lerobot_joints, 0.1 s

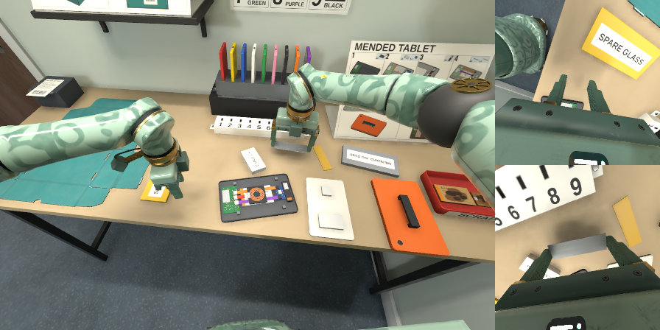R joints 92 20 -106 57 -110 85 29, 612 -178 47, 1 0 -100, -28 -96 0, 103. L joints 84 37 -91 104 -134 100 131, 465 149 71, 1 -1 -100, 100 6 1, 40. Torso joints 306. Base. Head -4 52. Camera 154 -6 535, 62 -5 -78, -7 -100 0
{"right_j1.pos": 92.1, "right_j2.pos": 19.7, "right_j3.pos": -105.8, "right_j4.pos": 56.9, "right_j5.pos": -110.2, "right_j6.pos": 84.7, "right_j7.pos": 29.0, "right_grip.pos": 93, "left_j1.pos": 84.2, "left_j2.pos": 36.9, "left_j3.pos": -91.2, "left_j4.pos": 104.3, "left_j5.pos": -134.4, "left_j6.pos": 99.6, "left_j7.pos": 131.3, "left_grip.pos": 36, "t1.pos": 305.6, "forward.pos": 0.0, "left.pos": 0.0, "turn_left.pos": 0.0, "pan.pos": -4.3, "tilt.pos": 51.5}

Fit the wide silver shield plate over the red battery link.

{"right_j1.pos": 93.3, "right_j2.pos": 21.0, "right_j3.pos": -104.9, "right_j4.pos": 67.9, "right_j5.pos": -113.5, "right_j6.pos": 85.9, "right_j7.pos": 51.1, "right_grip.pos": 84, "left_j1.pos": 84.2, "left_j2.pos": 36.9, "left_j3.pos": -91.2, "left_j4.pos": 104.3, "left_j5.pos": -134.4, "left_j6.pos": 99.6, "left_j7.pos": 131.3, "left_grip.pos": 36, "t1.pos": 305.6, "forward.pos": 0.0, "left.pos": 0.0, "turn_left.pos": 0.0, "pan.pos": -4.2, "tilt.pos": 51.5}
